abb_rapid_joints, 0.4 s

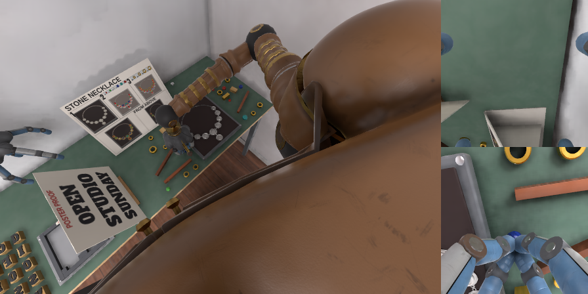R joints 40 75 -118 124 61 -77 48, 461 -90 35, 0 0 -100, 73 68 0, 3, tips 0 -11 179, 11 1 180, 0 12 180, -11 0 180. L joints 60 72 -84 84 82 -88 -111, 737 418 167, 2 -20 -98, 68 72 -13, 190, tips 0 105 179, 105 0 179, 0 -105 179, -105 0 179. Torso joints 450. Base. Camera 84 -34 811, 31 -25 -92, -61 -79 0
T_ROB_R: MoveAbsJ [40.1,75.1,-118.1,124.4,61.1,-76.8,48.3], vmax, fine, tool0;
T_ROB_R: g_MoveTo 3.2;
T_ROB_R: Set_thumb [0.0,-11.0,179.3];
T_ROB_R: Set_index [10.8,0.5,180.2];
T_ROB_R: Set_middle [-0.5,11.7,180.2];
T_ROB_R: Set_ring [-11.3,0.2,180.2];
T_ROB_L: MoveAbsJ [60.3,72.3,-84.4,83.6,82.1,-87.6,-111.0], vmax, fine, tool0;
T_ROB_L: g_MoveTo 190.3;
T_ROB_L: Set_thumb [0.0,105.0,179.0];
T_ROB_L: Set_index [104.9,0.0,178.8];
T_ROB_L: Set_middle [0.0,-104.9,178.8];
T_ROB_L: Set_ring [-104.9,0.0,178.8];
Set_torso [450.2];
Set_base [0.0,0.0,0.0];

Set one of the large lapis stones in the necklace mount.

T_ROB_R: MoveAbsJ [40.1,74.5,-118.6,123.7,60.5,-76.5,48.1], vmax, fine, tool0;
T_ROB_R: g_MoveTo 0.0;
T_ROB_R: Set_thumb [0.0,-6.5,176.8];
T_ROB_R: Set_index [3.5,1.5,177.2];
T_ROB_R: Set_middle [-0.4,4.7,176.2];
T_ROB_R: Set_ring [-5.2,0.2,176.3];
T_ROB_L: MoveAbsJ [60.3,72.3,-84.4,83.5,82.1,-87.6,-111.0], vmax, fine, tool0;
T_ROB_L: g_MoveTo 190.1;
T_ROB_L: Set_thumb [0.0,105.1,179.0];
T_ROB_L: Set_index [104.8,0.0,179.3];
T_ROB_L: Set_middle [0.0,-104.8,179.3];
T_ROB_L: Set_ring [-104.8,0.0,179.3];
Set_base [0.0,0.1,0.0];
